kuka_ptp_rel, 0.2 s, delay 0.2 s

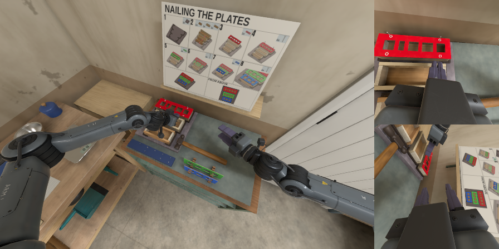R joints 88 63 -120 126 17 -19 -16, 520 -106 231, 70 67 -26, 18 18 97, 45. L joints 73 43 -88 97 -34 -30 100, 646 130 132, 66 -30 -69, -41 -91 0, 2. Torso joints 390. Base. Head 8 58. Camera 228 10 729, 53 7 -85, 14 -99 0

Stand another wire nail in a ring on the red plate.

L: PTP_REL {A1 -0.34, A2 -2.48, A3 0.08, A4 -3.87, A5 0.72, A6 0.75, A7 -0.98}
L: GRIP(0.2)
